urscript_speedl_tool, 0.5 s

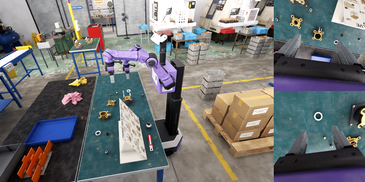R -151 773 1471, 0 100 1, 15 0 -99, 66. L -240 578 1078, 0 100 0, 17 0 -99, 94. Base. Camera 982, -3 55 83, 100 6 0

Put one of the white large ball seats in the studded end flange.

speedl(in_tool([-0.006, -0.012, 0.227, 0.00, 0.00, 0.03]), a=5) # right
rq_move(76) # right
speedl(in_tool([0.000, 0.000, 0.000, 0.00, 0.00, 0.00]), a=5) # left
rq_move(0) # left
set_base([0.000, 0.000, 0.000])
